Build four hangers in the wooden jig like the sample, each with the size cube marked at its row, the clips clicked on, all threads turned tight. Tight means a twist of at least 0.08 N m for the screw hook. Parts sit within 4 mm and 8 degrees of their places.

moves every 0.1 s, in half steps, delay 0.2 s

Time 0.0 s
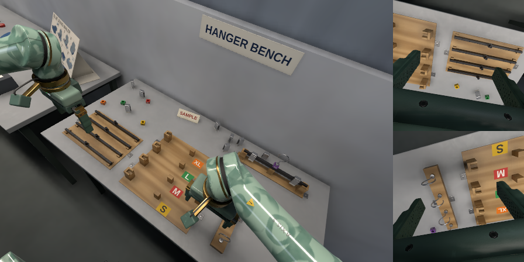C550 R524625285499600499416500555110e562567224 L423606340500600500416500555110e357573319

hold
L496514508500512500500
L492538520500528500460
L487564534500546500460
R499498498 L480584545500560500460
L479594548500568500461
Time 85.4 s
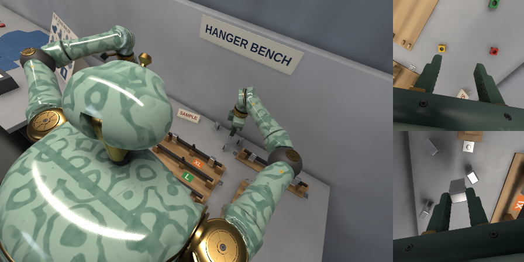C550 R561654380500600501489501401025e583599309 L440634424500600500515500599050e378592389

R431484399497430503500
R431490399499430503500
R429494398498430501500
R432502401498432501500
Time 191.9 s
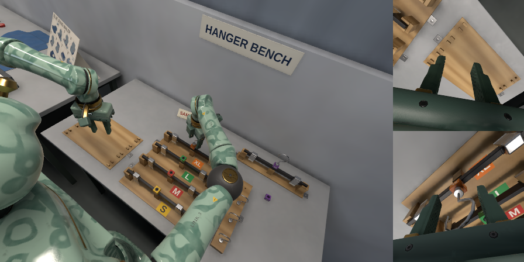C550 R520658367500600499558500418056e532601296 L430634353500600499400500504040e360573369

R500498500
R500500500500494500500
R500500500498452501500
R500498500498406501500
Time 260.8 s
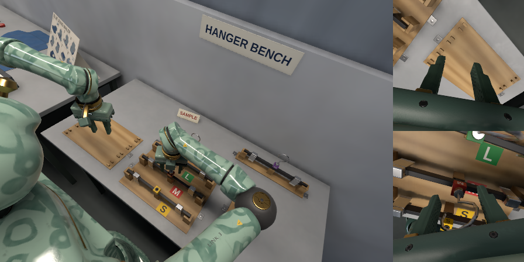C550 R497659331499600499599501515056e548596281 L430635353500600499400500504040e360573369

R500498500500398500500
R500498500500436500500
R499500498500478500500
hold
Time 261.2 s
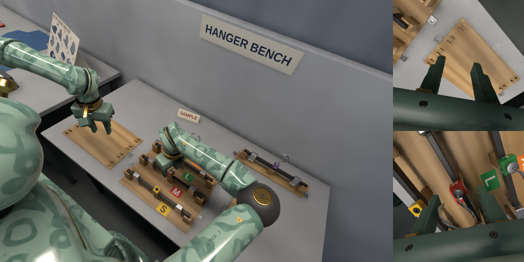C550 R497659331500600499568501574056e547592281 L430634353500600499400500504040e360573369

R500498500500500500500
R500498500
hold
R499500498500494500500
R499500498500454500500
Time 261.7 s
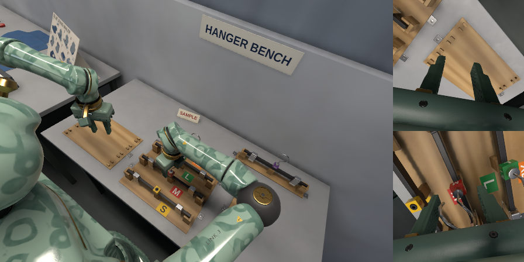C550 R497659331500600499567501575056e547592281 L430634353500600499400500504040e360573369

R500498500500420500460
R500498500500440500460
R499498498500478500462
hold
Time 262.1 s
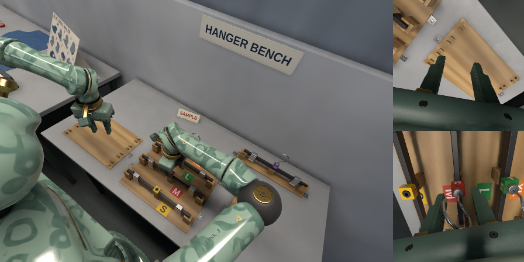C550 R497659331500600499533501595015e547589281 L430634353500600499400500504040e360573369

hold
hold
hold
R500500500500502500500
R500500500500508500500
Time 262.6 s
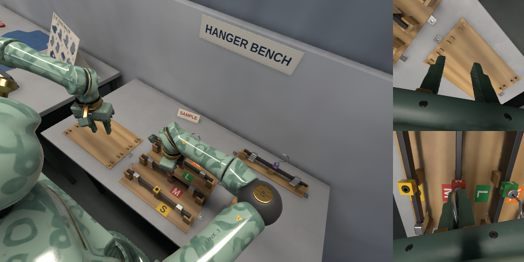C550 R497659331499600499531501595003e547589281 L430634353500600499400500504040e360573369

R500500500502532499500
R500500500502552499500e505520496
R500500500500538500500
hold
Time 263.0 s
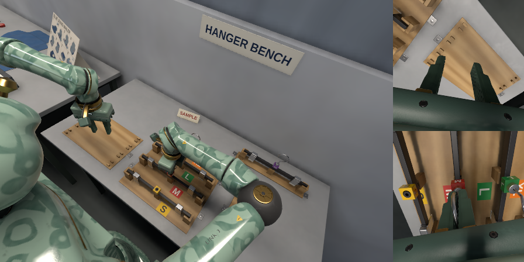C550 R497659331500600499551501586003e547591281 L430634353500600499400500504040e359573369

R500500500500504500500
hold
hold
R500500500502500499527
hold
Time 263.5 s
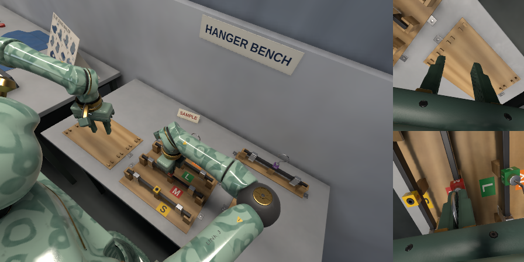C550 R497659331499600499556501583003e547592281 L430634353500600499400500504040e360573369

hold
R499500498
R499494498
R499470498
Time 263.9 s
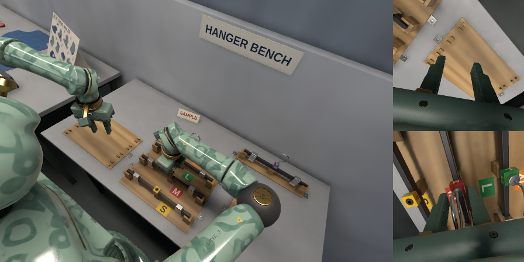C550 R497659331500600500556500583030e547592281 L430634353500600499400500504040e360573369

R499442498
R502416499
R508400497
R520388495
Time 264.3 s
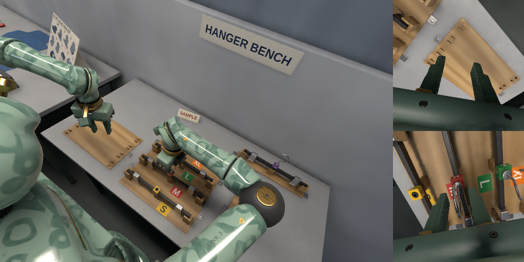C550 R497648331500600500556500583030e547586279 L430634353500600499400500504040e360573369

R533384491
R557396481
R582420468
R598462452
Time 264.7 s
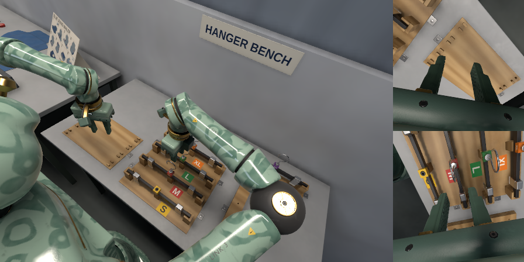C550 R505624329500600500556500583030e548572271 L430635353500600499400500504040e360573369

R601500438
R595532425
R584552418
R571564412
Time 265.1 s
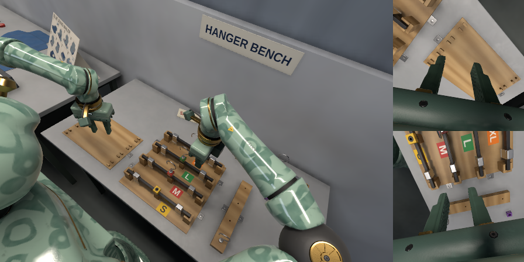C550 R525622316499600501556500583030e557573251 L430635353500600499400500504040e359573369

R562570409
R553576408
R544578407497498499500
R536578407
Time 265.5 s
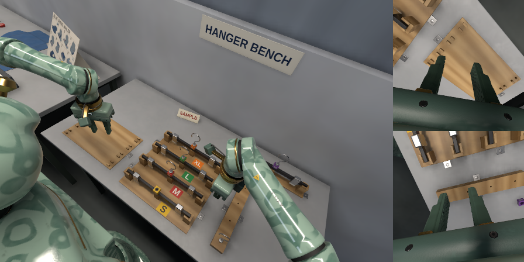C550 R539636297499600500556500583030e562584228 L430634353500600499400500504040e359573369

R529578412
R522572427500500500500
R515566444
R509568470
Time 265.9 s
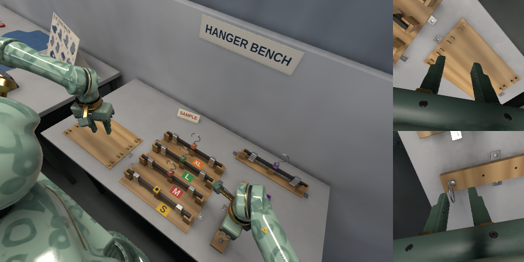C550 R546653279499600500555500583030e559595208 L430634353500600499400500504040e359573369

R503570490
R500564500
R498556501
R498542501
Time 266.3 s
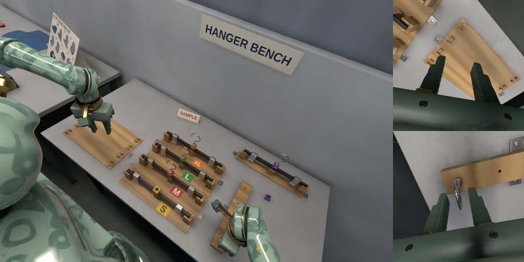C550 R547668275499600500555501583030e558598205 L430634353500600499400500504040e359573369

R499530498
R500516500
R500504500
hold
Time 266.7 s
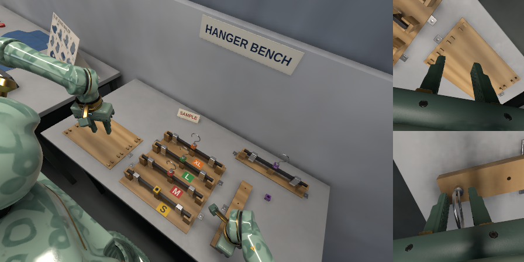C550 R547675275499600500555500583030e559600207 L430634353500600499400500504040e360573369

hold
R500500500500500500470
hold
hold
hold
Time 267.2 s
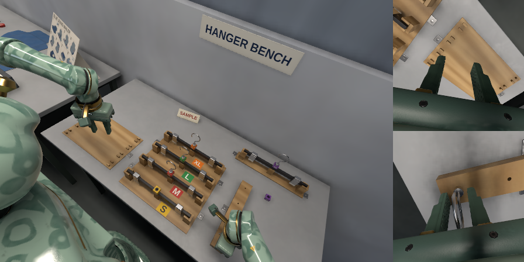C550 R547675275499600500555500583003e559600207 L430634353500600499400500504040e360573369

R499484498
R499460498
R486444507
R461440522
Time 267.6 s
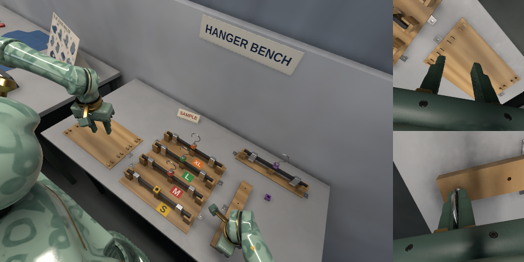C550 R547673275499600500555500583003e558599206 L430635353500600499400500504040e360573369

R439446538e518472553
R420454551
R409460556
R403466556
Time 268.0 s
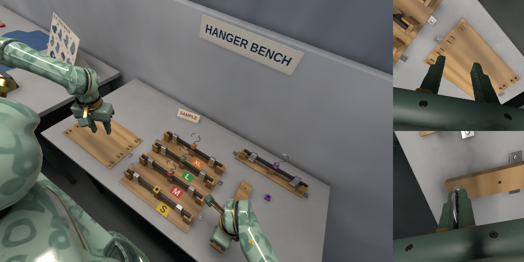C550 R537661281500600500555500583003e561594216 L430635353500600499400500504040e360573369

R401472557
R400476560
R401478561501498502500e481478629
R401480561e469480627
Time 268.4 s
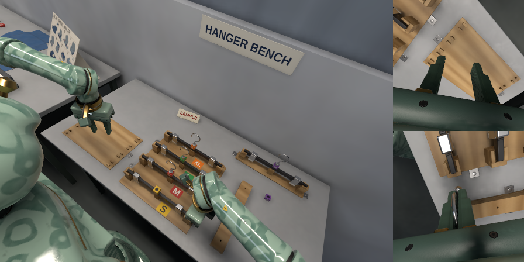C550 R517654293500600499555500583003e562588243 L430634353500600499400500504040e360573369

R402486559
R407492555
R421500548
R440510535
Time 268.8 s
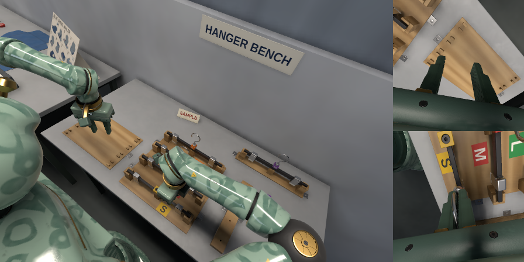C550 R496650306500600499554501584003e553585269 L430635353500600499400500504040e360573369

R463514521
R484510510
hold
hold
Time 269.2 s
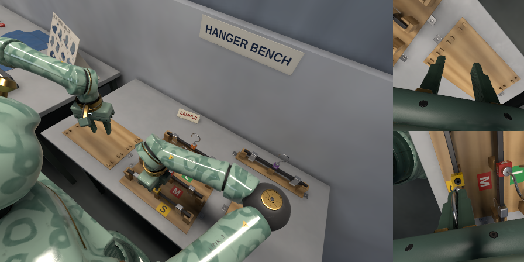C550 R485652313500600499554501584003e548587279 L430635353500600499400500504040e360573369

R500500500
hold
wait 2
R499502498
R499506498
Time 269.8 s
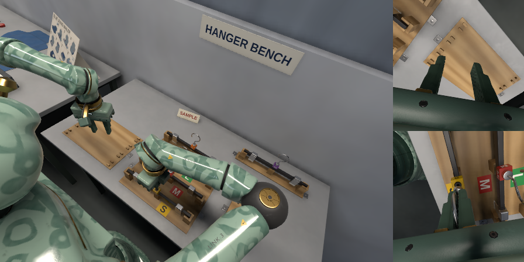C550 R485652313500600500554501584003e548587279 L430634353500600499400500504040e359573369

R499510498
R499510498
R499510498
R499510498
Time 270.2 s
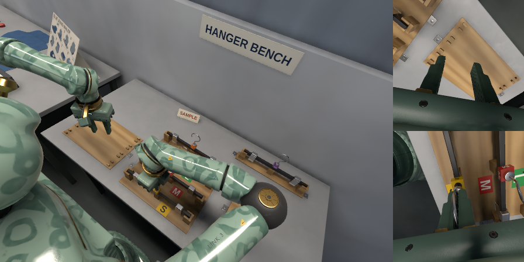C550 R485654313500600500554501584003e548588279 L430634353500600499400500504040e360573369

R500510500
R500506500
hold
hold
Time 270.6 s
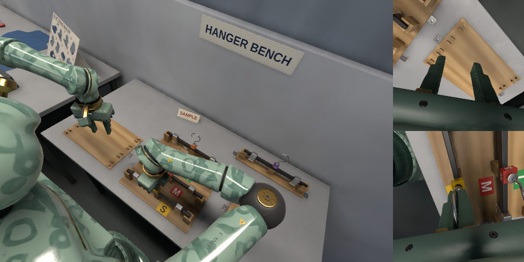C550 R485656313499600500554501584003e548589279 L430634353500600499400500504040e360573369

R499500498500550500500
R499500498500598500500
R499500498500614500500
R500500500500616500500
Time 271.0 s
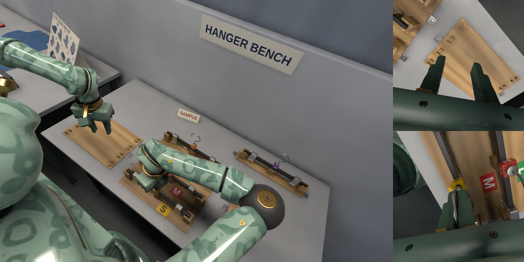C550 R485656313499600500580501560003e548592279 L430634353500600499400500504040e360573369

R500500500500616500500
R500500500500616500500
R498502501500616500500
R498502501500616500500
